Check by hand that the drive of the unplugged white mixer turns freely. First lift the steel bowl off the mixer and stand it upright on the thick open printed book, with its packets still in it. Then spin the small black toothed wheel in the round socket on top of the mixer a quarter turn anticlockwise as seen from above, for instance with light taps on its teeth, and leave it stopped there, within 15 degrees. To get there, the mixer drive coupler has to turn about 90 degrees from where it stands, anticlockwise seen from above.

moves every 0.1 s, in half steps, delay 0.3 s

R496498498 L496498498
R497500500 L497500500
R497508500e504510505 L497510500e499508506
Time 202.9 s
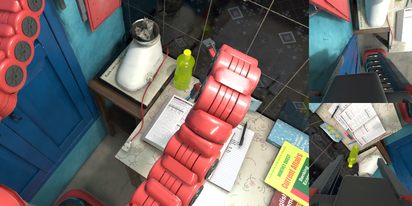C565 R542679341499596528404507472080e520629281 L437684417500600500583500445080e427622369

R497520500e502522503 L496522498e500520503
R499532498e502536503 L498534497e500536503
R499544498e502546503 L499544498e500546503
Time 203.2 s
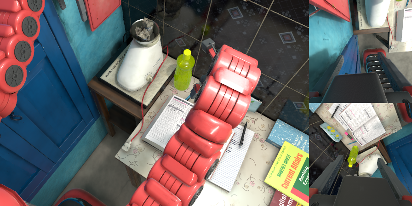C565 R542679341499596528404507472080e520629281 L437684417500600500583500445080e427622369

R496554498e501556504 L497556500e499556506
R494564499e498562504 L497566500e500562503
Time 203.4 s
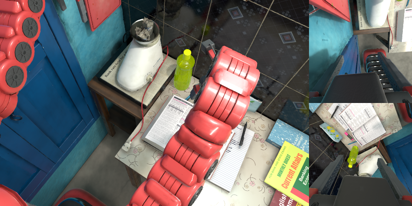C565 R542681341499596528404507472080e520631281 L437686417500600500583500445080e426624369

R496566498e500562503 L496566498e500562503
R499558498e500558503 L498558497e500556503
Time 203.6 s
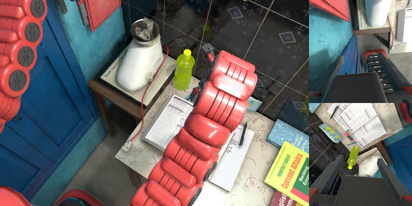C565 R542685341499596528404507472080e520635281 L438690417500600500583500445080e427628369

R499554498e501556504 L496554498e500554503
R496552498e501554504 L496552498e498552504
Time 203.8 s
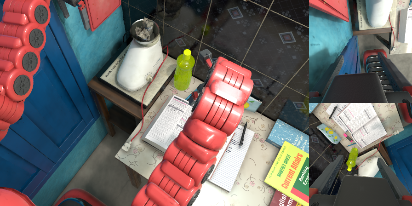C565 R542691341499596528404507472080e520640281 L438696417500600500583500445080e427634369

R496552498e501554504 L496552498e498552504
R496552498e501554504 L496552498e499552506
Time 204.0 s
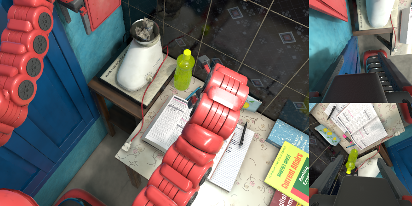C565 R542697341499596528404507472080e520646281 L438702417500600500583500445080e427640369

R497548500e501552504 L497548500e499550506
R497550500e501552504 L497550500e499550506
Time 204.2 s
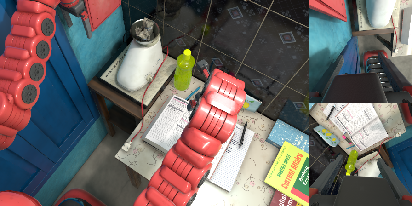C565 R542701341499596528404507472080e520651281 L438706417500600500583500445080e427645369

R497550500e501552504 L497552500e500550503
R496552498e501554504 L496552498e500552503
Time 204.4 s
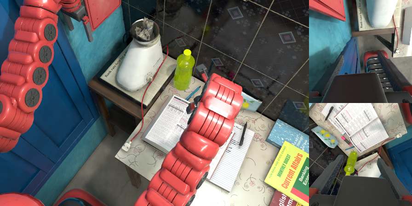C565 R542707341499596528404507472080e520656281 L438712417500600500583500445080e427650369

R496550498e501554504 L498552497e500552503
R497552500e501554504 L498552497e500554503
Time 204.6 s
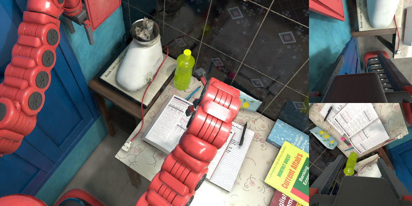C565 R542712341499596528404507472080e520661281 L438717417500600500583500445080e427654369

R497550500e501552504 L499552498e500552503
R497544500e504550505 L497544500e499546506
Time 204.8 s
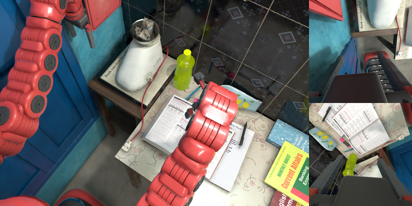C565 R542717341499596528404507472080e520666281 L437722417500600500583500445080e427659369

R499532498e504540505 L497534500e499536506
R499520498e505526504 L496520498
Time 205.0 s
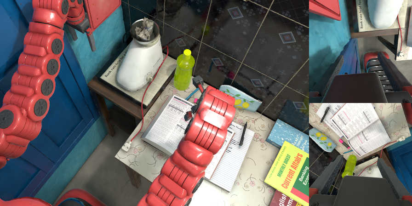C565 R542722341499596528404507472080e520671281 L438727417500600500583500445080e427664369

Re502510503 Le499508506
R496500498
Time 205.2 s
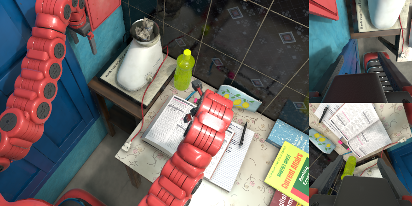C565 R542726341499596528404507472080e520675281 L438731417500600500583500445080e427669369

hold
hold
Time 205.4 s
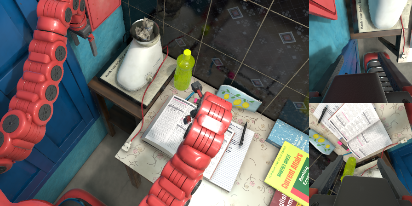C565 R542729341499596528404507472080e520678281 L437734417500600500583500445080e427672369

hold
R489498518505488494460
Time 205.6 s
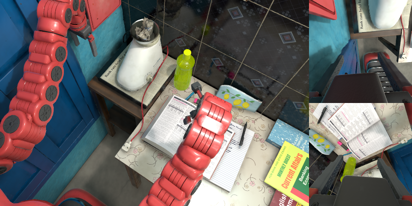C565 R542729341499596528404507472080e520679281 L437734417500600500583500445080e427672369

R482498539509474488460
R476498554513464485460
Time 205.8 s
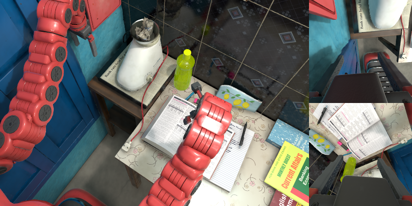C565 R542729341499596528404507472080e520679281 L437734417500600500583500445080e427672369

R474498558512462483460e483522531 Le498498501
R472498559514460482468e478538540
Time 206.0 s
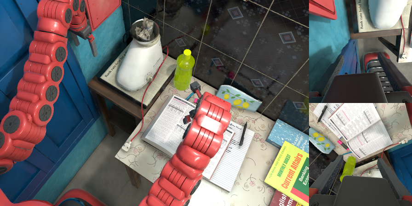C565 R541729343499596530406509468075e520679281 L437734417500600500583500445080e427672369

R470496563515460481500e472548549
R472498562514460479500e469544549
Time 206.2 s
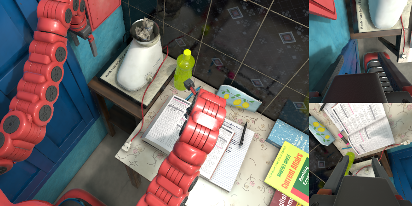C565 R540729348500594533410515458046e518679283 L437734417500600500583500445080e427672369

R472500562513462478500e469536549
R473496561513462478500e471530545
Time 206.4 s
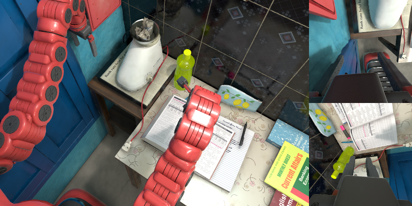C565 R537729354501593537418522448021e516682286 L437734417500600500583500445080e427672369

R473498561513462478500e472530542
R473498561512462476500e470526540
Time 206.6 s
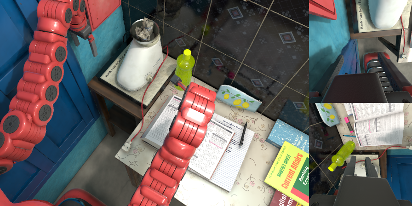C565 R535729360502591542426530439021e514686290 L437734417500600500583500445080e427672369

R473498561512464473500e470522540
R473496561512464473500e471520535
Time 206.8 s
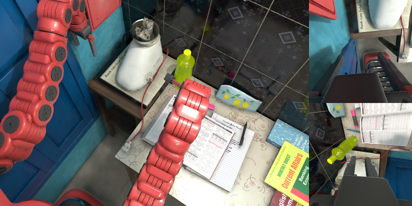C565 R533729365503589546436537432021e511689294 L437734417500600500583500445080e427672369

R473494561514464472500e473518531
R473494561514466472500e474518532
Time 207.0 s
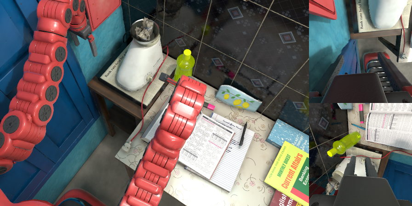C565 R531729370504588548445542428021e508691298 L437734417500600500583500445080e427672369

R473494561514466472500e471522532
R473494561513466470500e466528541
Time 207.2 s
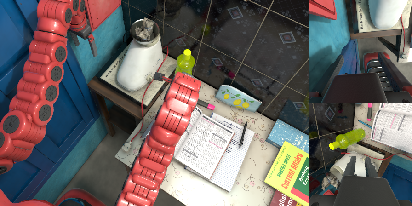C565 R528729377505585553461550423021e505693301 L437734417500600500583500445080e427672369

R473496561513466470500e467532545
R473498561511468469500e464532545
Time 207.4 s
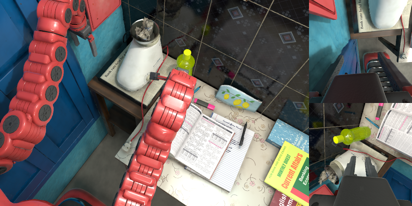C565 R526728382506582556474556421021e503695304 L437734417500600500583500445080e427672369

R473498561511468469500e467530543
R475496559510470467500e467528543
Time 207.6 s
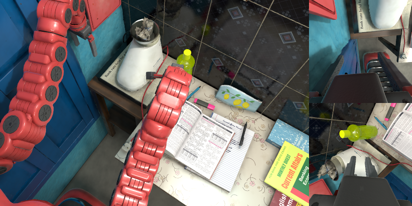C565 R524728388507579560488561422021e500697307 L437734417500600500583500445080e427672369

R475494559512470466500e472524536
R475496559511470464500
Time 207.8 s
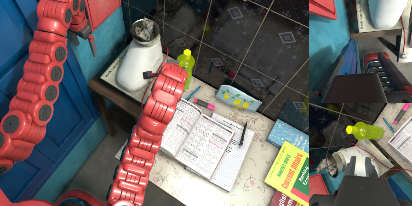C565 R522728393508577563499563423021e497700311 L437734417500600500583500445080e427672369

R475496559511470464500e483512523
R474494558511472464500e481512525
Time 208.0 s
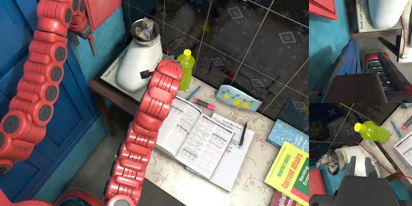C565 R519728399509574567516565426021e494702315 L437734417500600500583500445080e427672369

R474494558512472466500e484514522 L499498498
R472494559511474464500e487506522
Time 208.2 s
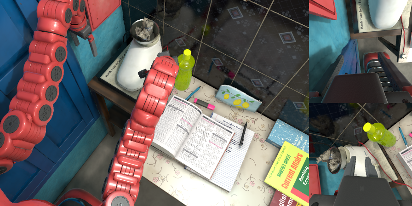C565 R518728404510571569527565429021e491703318 L437734417500600500583500445080e427672369

R475496559511474464500e495498516
R475494559511474462500e495494514
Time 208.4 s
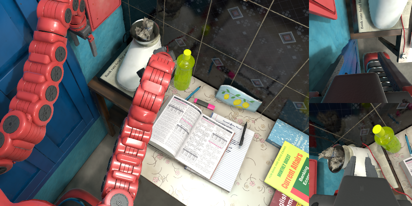C565 R515727411511568573544562435021e490704320 L437734417500600500583500445080e427672369

R477494555511476462500e501486512
R476494551509478466500e498486514
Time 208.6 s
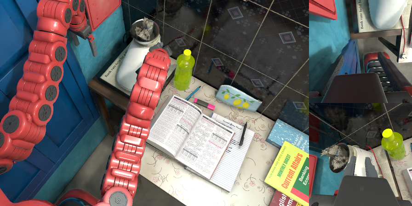C565 R513727417512564576556559441021e488705322 L437734417500600500583500445080e427672369

R478496544507482470500e499482516
R485494527505488481500
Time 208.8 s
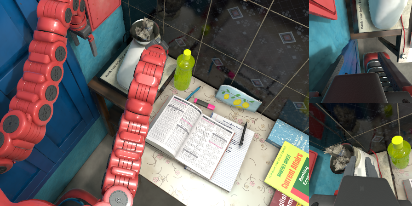C565 R510727422513561578567553448021e488704323 L437734417500600500583500445080e427672369

hold
R499496498
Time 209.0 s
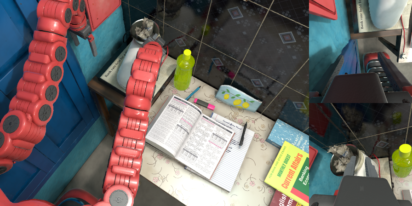C565 R508727427514557581576546454021e488702324 L437734417500600500583500445080e427672369

hold
hold
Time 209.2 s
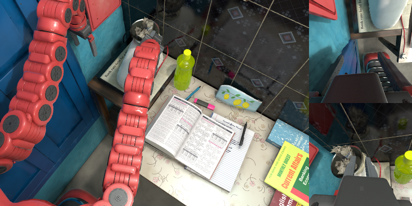C565 R507727430515555582580542457021e487701326 L437734417500600500583500445080e427672369

hold
hold
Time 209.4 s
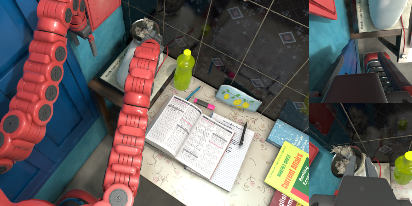C565 R507726430515555582580542458021e487701326 L437734417500600500583500445080e427672369

R496498495
hold
R496496495
hold
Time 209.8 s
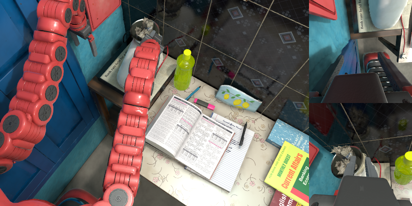C565 R507726430515555582580542458021e487701326 L437734417500600500583500445080e427672369

hold
hold
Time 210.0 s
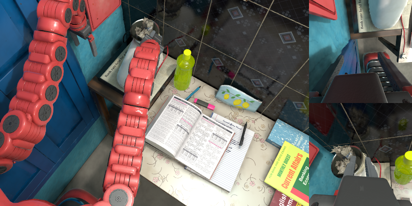C565 R507727430515555582580542458021e487701325 L437734417500600500583500445080e427672369

R500514510
R500530523
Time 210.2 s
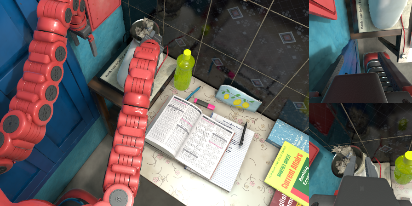C565 R507726430515555582580542458021e487701325 L437734417500600500583500445080e427672369

R498544534502498499500
R501548537
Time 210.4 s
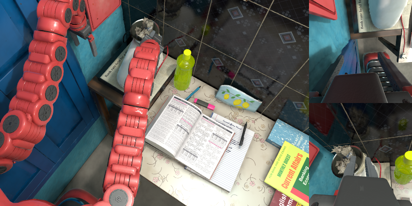C565 R507726430515555582580542458021e487701325 L437734417500600500583500445080e427672369

R502540536
R501534532
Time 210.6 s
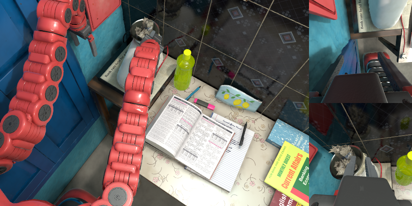C565 R507730432514555582580542458021e487701327 L437734417500600500583500445080e427672369

R501528527
R500520523
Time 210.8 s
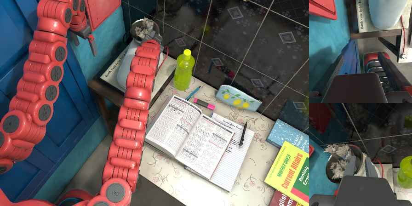C565 R507734435514554583581542459021e488701329 L437734417500600500583500445080e427672369

R500510513
hold
